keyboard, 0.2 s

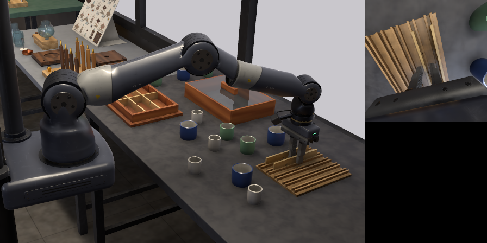R 363 756 1316, 0 100 0, -53 -1 85, 22. Base. Camera 790, 1 44 90, 100 -3 0

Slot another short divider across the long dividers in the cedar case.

> f2
